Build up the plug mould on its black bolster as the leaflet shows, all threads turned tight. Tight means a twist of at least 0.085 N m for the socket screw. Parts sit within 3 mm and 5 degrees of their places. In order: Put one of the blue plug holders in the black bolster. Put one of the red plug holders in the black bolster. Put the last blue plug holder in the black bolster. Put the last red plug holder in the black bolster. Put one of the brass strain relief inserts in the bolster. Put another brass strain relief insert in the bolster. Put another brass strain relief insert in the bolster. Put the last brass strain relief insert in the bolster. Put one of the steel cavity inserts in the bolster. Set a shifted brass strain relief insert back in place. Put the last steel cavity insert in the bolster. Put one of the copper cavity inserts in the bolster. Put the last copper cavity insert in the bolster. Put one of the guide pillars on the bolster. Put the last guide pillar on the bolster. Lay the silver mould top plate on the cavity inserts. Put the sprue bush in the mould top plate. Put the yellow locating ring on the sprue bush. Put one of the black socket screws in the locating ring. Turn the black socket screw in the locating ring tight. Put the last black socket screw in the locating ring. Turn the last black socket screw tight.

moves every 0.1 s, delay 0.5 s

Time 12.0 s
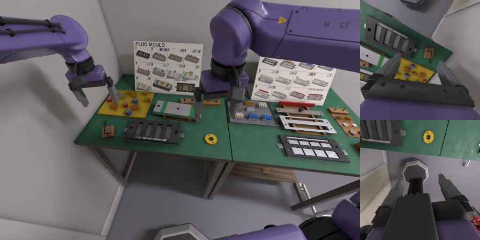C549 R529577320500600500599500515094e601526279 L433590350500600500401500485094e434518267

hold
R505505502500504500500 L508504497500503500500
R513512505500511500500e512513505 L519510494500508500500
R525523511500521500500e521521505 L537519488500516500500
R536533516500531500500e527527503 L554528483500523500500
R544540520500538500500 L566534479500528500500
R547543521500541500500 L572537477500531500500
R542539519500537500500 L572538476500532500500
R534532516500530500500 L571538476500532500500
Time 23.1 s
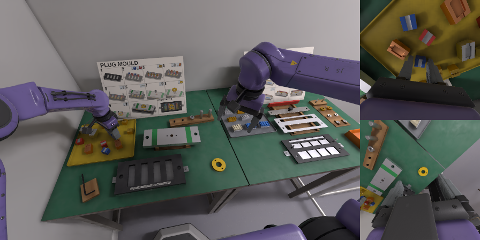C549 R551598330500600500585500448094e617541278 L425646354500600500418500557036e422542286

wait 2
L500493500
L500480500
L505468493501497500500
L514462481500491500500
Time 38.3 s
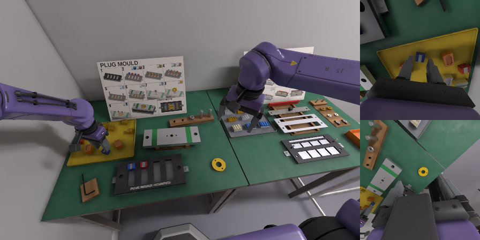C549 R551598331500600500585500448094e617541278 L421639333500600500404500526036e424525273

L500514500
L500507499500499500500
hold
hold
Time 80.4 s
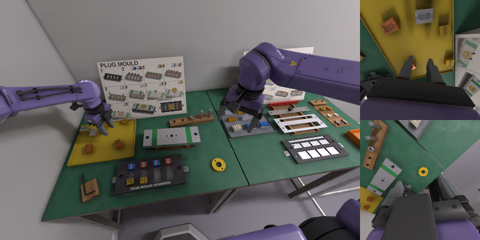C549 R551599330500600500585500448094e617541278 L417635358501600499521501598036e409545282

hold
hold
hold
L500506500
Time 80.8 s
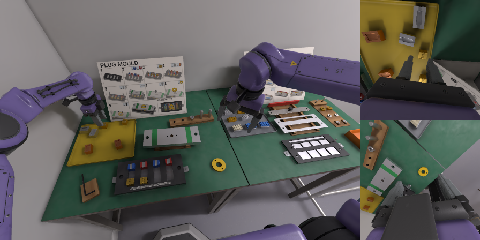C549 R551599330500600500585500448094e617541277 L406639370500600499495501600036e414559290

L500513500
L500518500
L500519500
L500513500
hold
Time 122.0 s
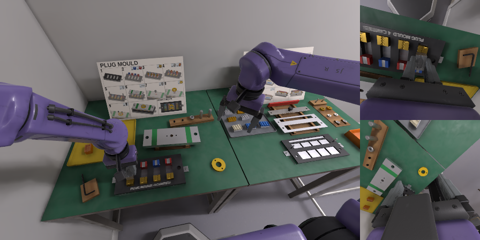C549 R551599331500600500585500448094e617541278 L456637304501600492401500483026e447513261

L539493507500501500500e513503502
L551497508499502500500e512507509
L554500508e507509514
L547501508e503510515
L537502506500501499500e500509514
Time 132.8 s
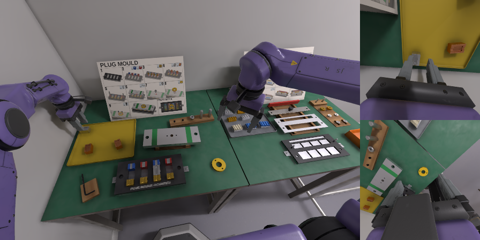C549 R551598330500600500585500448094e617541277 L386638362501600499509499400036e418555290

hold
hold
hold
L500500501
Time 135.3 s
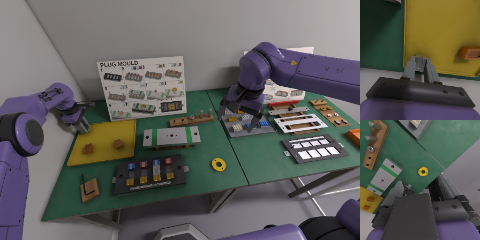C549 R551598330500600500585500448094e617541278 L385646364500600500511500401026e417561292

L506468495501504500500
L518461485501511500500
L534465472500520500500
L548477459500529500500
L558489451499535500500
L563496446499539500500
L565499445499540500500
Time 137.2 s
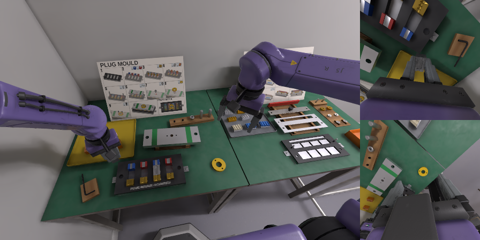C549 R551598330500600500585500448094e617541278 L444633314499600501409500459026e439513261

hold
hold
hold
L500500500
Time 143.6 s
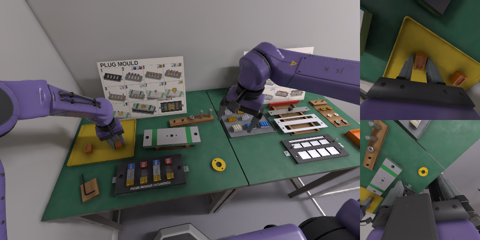C549 R551599330500600500585500448094e617541278 L432646342500600500411500454025e433532282

L500493500
L500480500
L505468495500501500500
L515461485500504500500
L529466471500508500500
L543478458500511500500
L553490449500513500500
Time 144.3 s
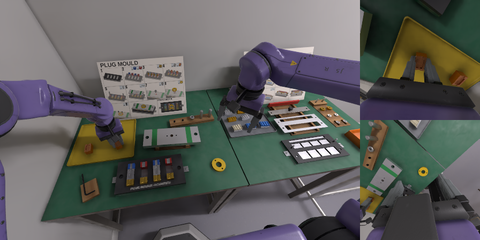C549 R551599330500600500585500448094e617541277 L432645342500600500411500454026e433531281

L557497444500515500500e521476471
L558499443499515500500
L557500443499515500500
L551502449499514500500
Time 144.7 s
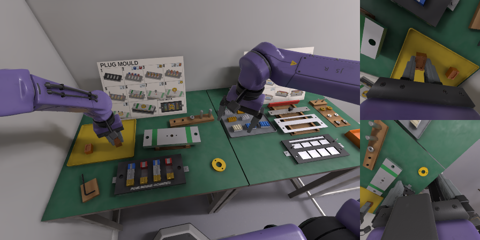C549 R551598330500600500585500448094e617541278 L439634335500600501408500460026e436522273

L541505459499511499500
L528505472499507499500
hold
L506502494
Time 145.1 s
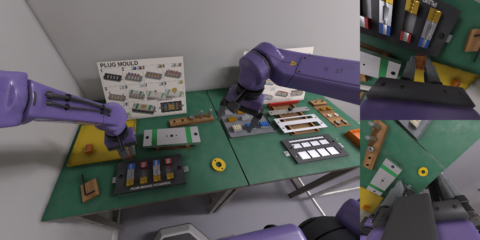C549 R551599330500600500585500448094e617541278 L457633317499600501403500475026e444515263

L501500498500501500500
hold
hold
L500500500
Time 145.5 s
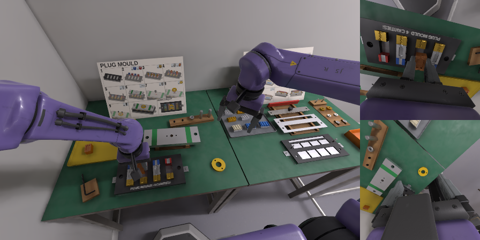C549 R551599330500600500585500448094e617541278 L468635306500600500401500485026e449513259

L500501500
L500503500
L500504499
L500506499
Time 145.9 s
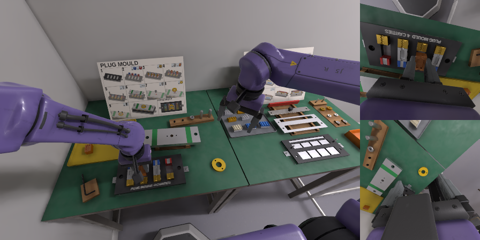C549 R551599330500600500585500448094e617541278 L468635306500600500401500486026e449513259

L500507499
L500507500
L500507500
L500507500
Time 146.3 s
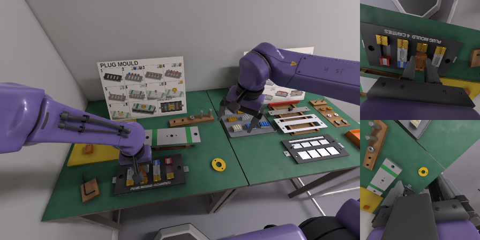C549 R551599330500600500585500448094e617541278 L468636306500600500401500486026e449513260

L500507500
L500507500
L500507499
L500507499
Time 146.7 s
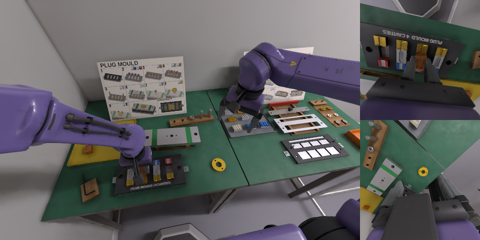C549 R551599330500600500585500448094e617541278 L468638306500600500401500486026e450514261

L500507500
L500506500
L500504500
hold
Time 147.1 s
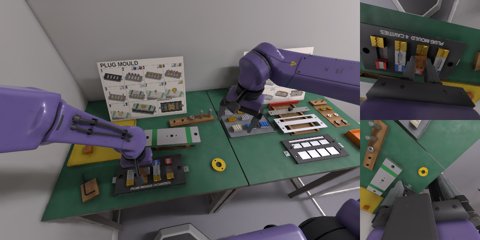C549 R551599330500600500585500448094e617541278 L468641306500600500401500486026e451515263

hold
L500501500500500500510
hold
hold
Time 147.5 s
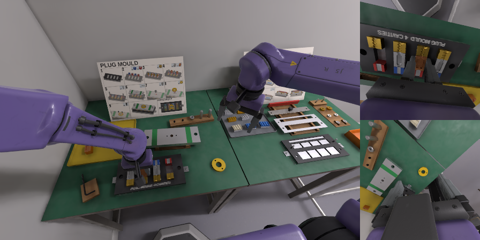C549 R551599330500600500585500448094e617541278 L468643306500600500401500486026e451516265

hold
hold
hold
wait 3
L499491500
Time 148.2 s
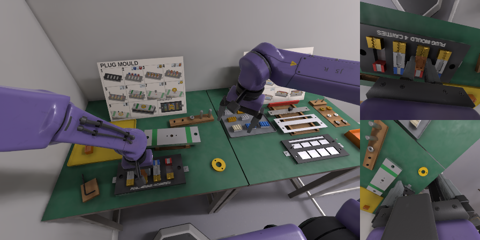C549 R551599330500600500585500448094e617541278 L468643306500600500401500486036e452517265

L498480500
L484474506500499500500
L466477514500497500500
L447486523500496500500
L435493528500495500500
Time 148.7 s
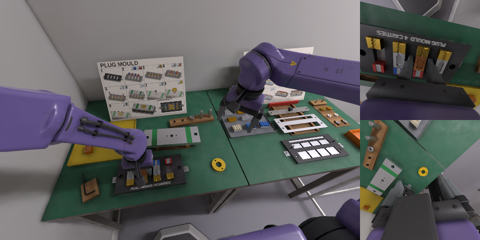C549 R551599330500600500585500448094e617541278 L468643306500600500401500486036e451517265

L430498530500495500500
L428500530500495500500
L428500530500495500500
L428500530500495501500
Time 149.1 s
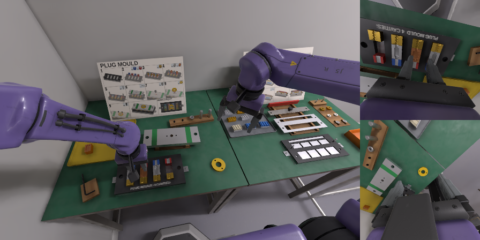C549 R551599331500600500585500448094e616541278 L460635310500600500401500484036e444514261

L428500530500495501500
L428500530500495501500
L429501530500495501500
L431502529501495501500
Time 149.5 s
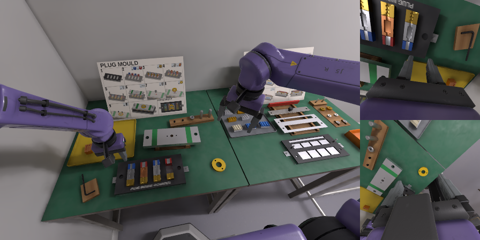C549 R551599330500600500585500448094e617541278 L438635319501600500402501478036e432516265

L444508523501496501500
L462516516
L480517509
hold
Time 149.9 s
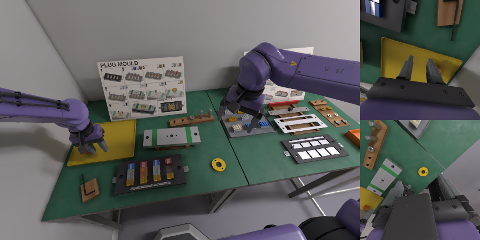C549 R551599330500600500585500448094e617541278 L416635329501600500404501473036e420522268

hold
hold
hold
L500507500
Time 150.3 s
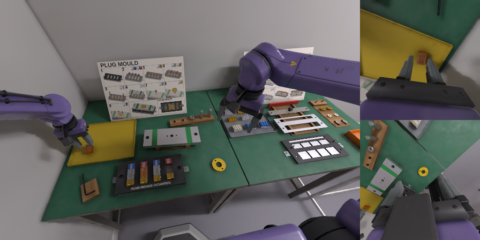C549 R551599330500600500585500448094e617541278 L401638335500600500405500470036e414529273

L500513500
L500519500500501500500
L500519500e494511506
L500513500
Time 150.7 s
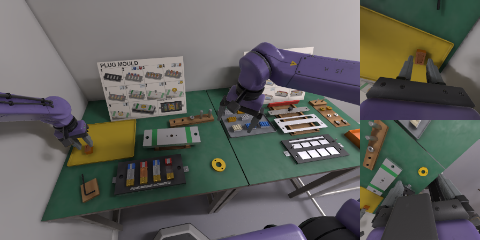C549 R551599331500600500585500448094e617541278 L400640336500600500405500470036e413530273

L500507500
hold
hold
L500500500500500500464
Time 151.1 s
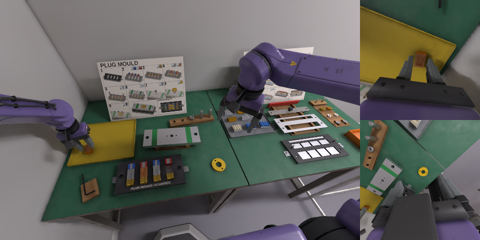C549 R551599330500600500585500448094e617541278 L400644336500600500405500470036e413532275

hold
hold
hold
hold
hold
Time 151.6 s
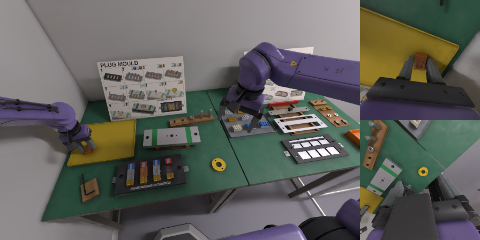C549 R551599330500600500585500448094e617541278 L400646336500600500404500470036e412534276

L500498500
L500487500
L502473499500502500500
L510463497500510500500
L521462494500521500500
L534473491500533500500
L541485489499542500500
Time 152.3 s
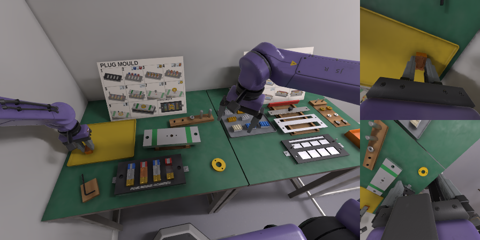C549 R551599330500600500585500448094e617541278 L400646336500600500404500470026e412533275

L547495487499547500500
L548498487499549500500
L549499487500549500500
L549499487500549500500
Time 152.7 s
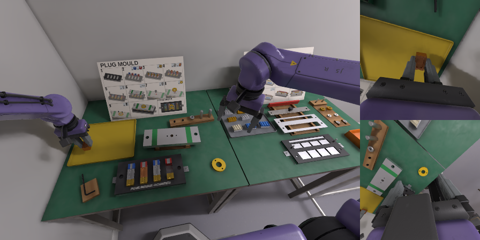C549 R551599331500600500585500448094e617541278 L405634335500600501401500488026e413526270

L549499487500549499500
L548499487500549499500e496501499
L548499487500549500500e496503501
L548500486500549500500
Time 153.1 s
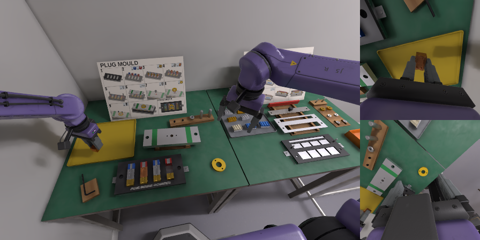C549 R551599330500600500585500448094e617541278 L420633330500600500408500540026e414524267

L548499486500548500500
L548499486500548500500
L548499487500548500500
L548500487500549500500
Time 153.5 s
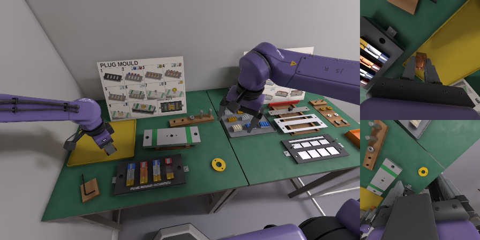C549 R551599330500600500585500448094e617541278 L436633326500600500442500582026e413524266

L548500487500549499500
L548500486500549499500
L549499486500549499500
L548499486500549500500e509513517
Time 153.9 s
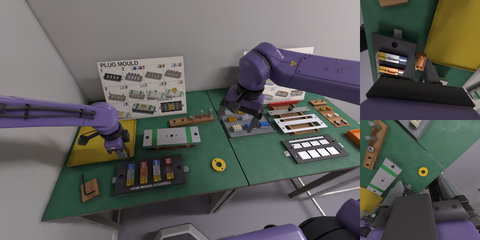C549 R551599330500600500585500448094e617541278 L451633321499600500493500600026e414525268

L549499487500549500500
L548499487500549500500
L548499487500548499500
L546500487500546499500
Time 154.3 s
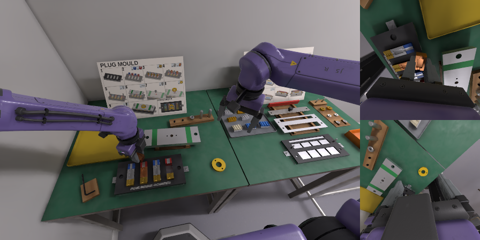C549 R551599330500600500585500448094e617541278 L466633317500600500546500589026e417527272

L539502489500538499500
L529505492500529500500
L517505495500518500500
hold
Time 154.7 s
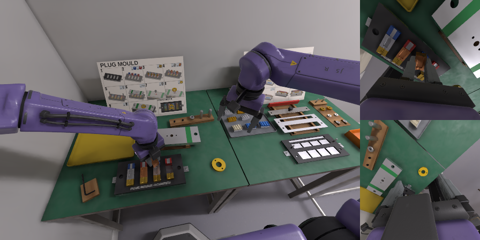C549 R551599330500600500585500448094e617541278 L482633313499600500586500552026e421532278

hold
hold
hold
hold
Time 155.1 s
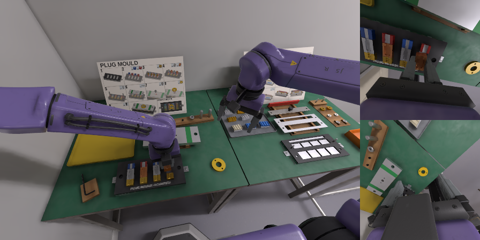C549 R551599330500600500585500448094e617541278 L492634310500600500599500517026e426535283

L500500500
L500501501
L500503501
L500505501
L500506500
L500507500
L500507500e499506504
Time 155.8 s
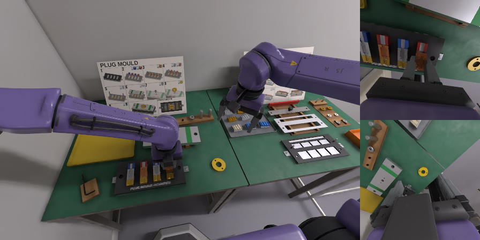C549 R551599330500600500585500448094e617541278 L493635309500600500599500514026e426536283

L500508500
L499509501
L500507501
L499507501
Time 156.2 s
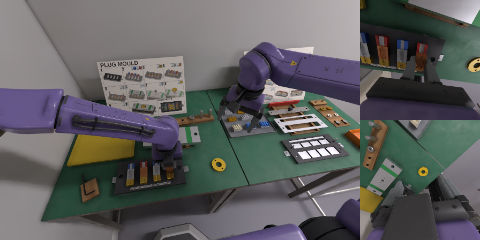C549 R551599330500600500585500448094e617541278 L493637310500600500599500514026e427537284

L500507501
L500508501
L500507501
L500505501
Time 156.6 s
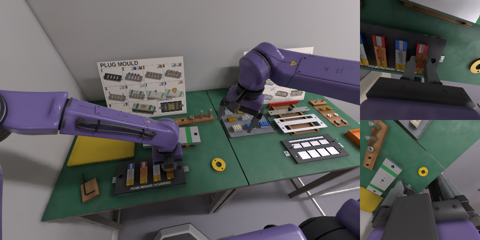C549 R551599330500600500585500448094e617541278 L493639310500600500599500514026e427539285

L500503501
hold
hold
L500500500500500500500
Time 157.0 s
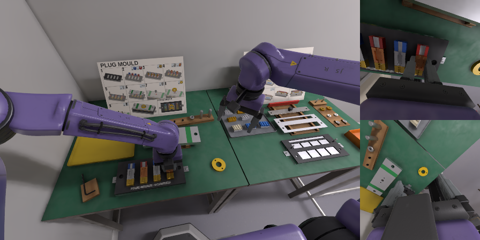C549 R551599330500600500585500448094e617541278 L493642310500600500599500514026e428540286

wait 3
R496505511499503501460 L500500500500500500512
R491511524497507502460
R484519543495512503460
R479525557493515505476 L500498501
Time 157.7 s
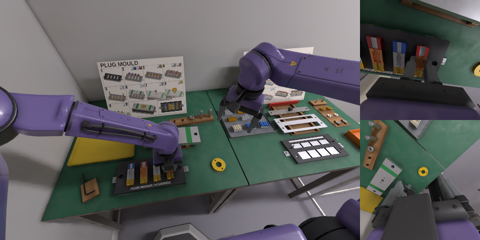C549 R551599330500600500585500448094e617541278 L493643310500600500599500514026e428540286

R475529566493517506500 L499489501
R474531570493519507500 L500476501
R473532571494520507500 L500461500
R473532571494520508500 L498451501
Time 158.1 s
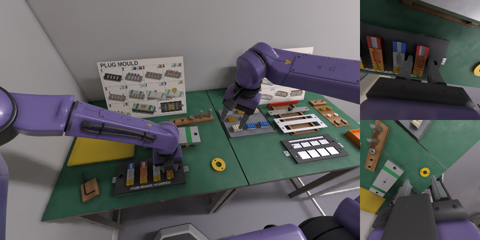C549 R549601336498600498582500443040e613541283 L493642310500600500599500514038e428540287

R473534569495519508500 L491446507500503500500
R475536565496517508500 L482445515500506500500
R481537549498513506500 L469447526500511500500e468496484
R488535531499509504500 L459451534500514500500
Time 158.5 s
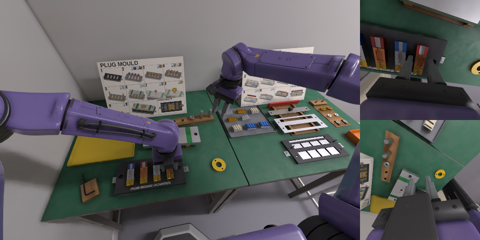C549 R542610358491599490569499428029e598544298 L493637310500600500599500514038e427537284

R494524515 L452454540500517500500
R498513506 L449456542500518500500
L448456543500518501500
L447456543500518501500
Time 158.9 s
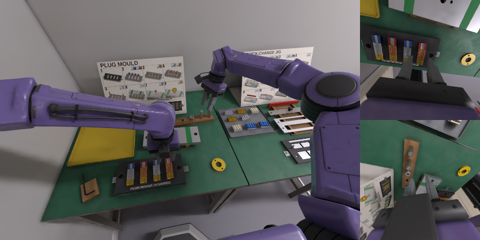C549 R534621378481597486554499416029e581556311 L489619314500600501600500509038e420532278

L447456543500518501500
L448456543500519501500
L448456543500518501500
L449457543500518501500
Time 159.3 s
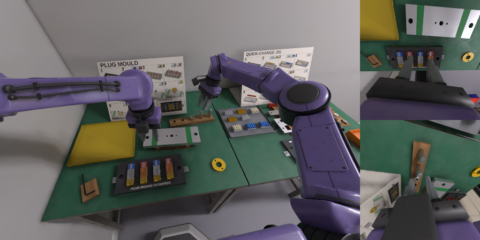C549 R533628382479597487551500414029e577561313 L472603329501600501599499488038e409534275

L449457542500518500500
L452459540500517500500
L459466534500515500500
L468474526500511501500
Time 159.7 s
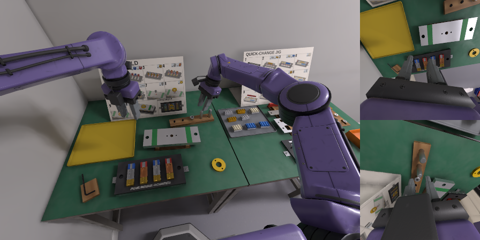C549 R533628382479597487551500414029e578561313 L457591341500600500595500470038e406536274

L481484516501507501500
hold
hold
hold
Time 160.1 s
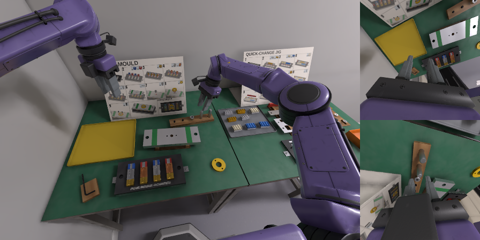C549 R533628382479597487551500414029e578561313 L442577354501600500588499453038e410538278

hold
R500510500
R500519500
R500527500
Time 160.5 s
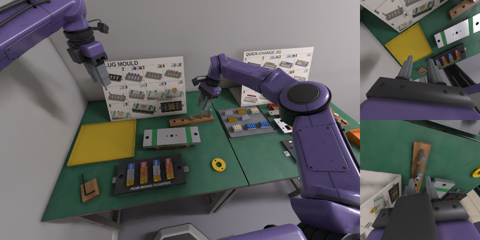C549 R533628382479597487551500414029e578561313 L437573358500600500585500447038e413538280

R500528500
R500520500
hold
hold
hold
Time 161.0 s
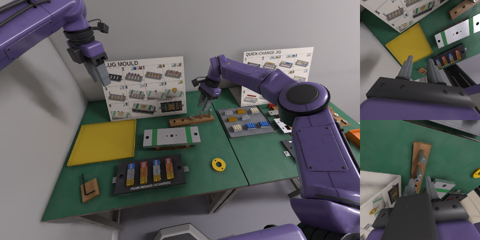C549 R533631382479597487551500414029e577563314 L437573358500600501585500447038e413538280

hold
R500500500500500500471
hold
hold
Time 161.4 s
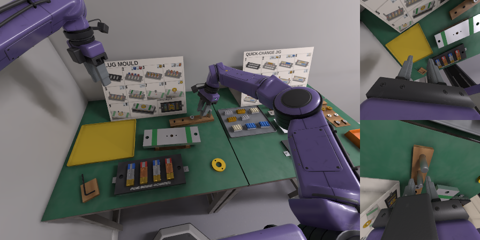C549 R533637382479597487551500414029e577565314 L437573358500600500585500447038e413538280

hold
hold
hold
R500492500
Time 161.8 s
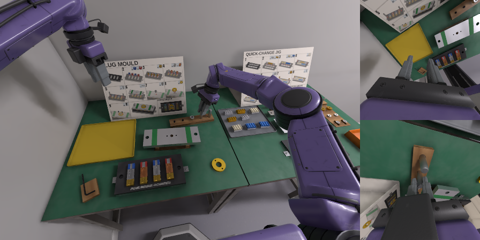C549 R533637382479597487551500414015e577566314 L437573358500600500585500447038e413538280

R500479500
R499463499
R498450497
R488449488
R472458473
R456473458
R445487448e506478491 L499500500
